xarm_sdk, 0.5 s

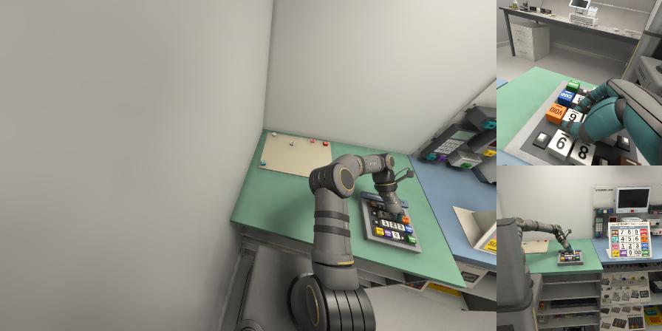R 394 -290 44, -8 -57 -82, -100 7 4, 7, tips 16 26 104, 14 54 105, 5 37 53. Base. Camera 13 180 638, 62 16 -77, 26 -97 0
arm.set_servo_cartesian([393.8, -290.3, 43.7, 177.1, -34.9, -92.4])
arm.set_gripper_position(72)
arm.move_thumb(16.2, 26.2, 104.0)
arm.move_index(14.3, 53.8, 105.1)
arm.move_middle(5.4, 37.4, 52.9)
base.move(0.0, 0.0, 0.0)

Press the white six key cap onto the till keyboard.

arm.set_servo_cartesian([394.2, -291.0, 48.0, 177.1, -34.4, -92.4])
arm.set_gripper_position(95)
arm.move_thumb(16.1, 25.1, 104.0)
arm.move_index(14.1, 54.9, 105.1)
arm.move_middle(5.4, 37.5, 52.8)
base.move(0.0, -0.1, 0.0)
